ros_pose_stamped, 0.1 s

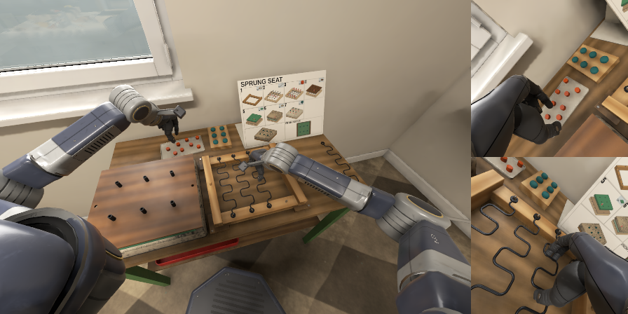R 521 12 45, 0 0 -100, 90 43 0, 59, tips 15 8 125, 24 82 126, 6 82 126, -10 42 58, -22 41 52. L 529 330 171, 0 0 -100, -99 -14 0, 14, tips 15 -26 124, 15 -67 125, 6 -44 75, -10 -40 66, -21 -39 59. Base. Head 11 50. Camera 109 16 611, 63 12 -77, 19 -98 0
right_pose: {position: {x: 0.5209, y: 0.0117, z: 0.0448}, orientation: {x: 0.532, y: 0.846, z: 0.000, w: 0.000}}
right_gripper: {position: 0.0589}
right_thumb: {thumb_x: 0.0148, thumb_y: 0.0082, thumb_z: 0.1246}
right_index: {index_x: 0.0240, index_y: 0.0822, index_z: 0.1255}
right_middle: {middle_x: 0.0059, middle_y: 0.0821, middle_z: 0.1256}
right_ring: {ring_x: -0.0098, ring_y: 0.0417, ring_z: 0.0581}
right_little: {little_x: -0.0219, little_y: 0.0414, little_z: 0.0524}
left_pose: {position: {x: 0.5286, y: 0.3302, z: 0.1705}, orientation: {x: 0.755, y: -0.656, z: 0.001, w: 0.001}}
left_gripper: {position: 0.0145}
left_thumb: {thumb_x: 0.0153, thumb_y: -0.0259, thumb_z: 0.1245}
left_index: {index_x: 0.0151, index_y: -0.0671, index_z: 0.1250}
left_middle: {middle_x: 0.0063, middle_y: -0.0436, middle_z: 0.0748}
left_ring: {ring_x: -0.0096, ring_y: -0.0401, ring_z: 0.0664}
left_little: {little_x: -0.0214, little_y: -0.0387, little_z: 0.0593}
base: {forward: 0.0000, left: 0.0000, turn_left: 0.000}
head: {pan: 0.196, tilt: 0.870}

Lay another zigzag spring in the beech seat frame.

right_pose: {position: {x: 0.5210, y: 0.0113, z: 0.0410}, orientation: {x: 0.533, y: 0.846, z: 0.000, w: 0.000}}
right_gripper: {position: 0.0443}
right_thumb: {thumb_x: 0.0149, thumb_y: 0.0161, thumb_z: 0.1246}
right_index: {index_x: 0.0238, index_y: 0.0791, index_z: 0.1255}
right_middle: {middle_x: 0.0059, middle_y: 0.0785, middle_z: 0.1247}
right_ring: {ring_x: -0.0099, ring_y: 0.0415, ring_z: 0.0583}
right_little: {little_x: -0.0214, little_y: 0.0410, little_z: 0.0526}
left_pose: {position: {x: 0.5285, y: 0.3304, z: 0.1704}, orientation: {x: 0.755, y: -0.656, z: 0.001, w: 0.001}}
left_gripper: {position: 0.0148}
left_thumb: {thumb_x: 0.0153, thumb_y: -0.0258, thumb_z: 0.1246}
left_index: {index_x: 0.0152, index_y: -0.0671, index_z: 0.1248}
left_middle: {middle_x: 0.0062, middle_y: -0.0436, middle_z: 0.0750}
left_ring: {ring_x: -0.0097, ring_y: -0.0402, ring_z: 0.0665}
left_little: {little_x: -0.0212, little_y: -0.0387, little_z: 0.0592}
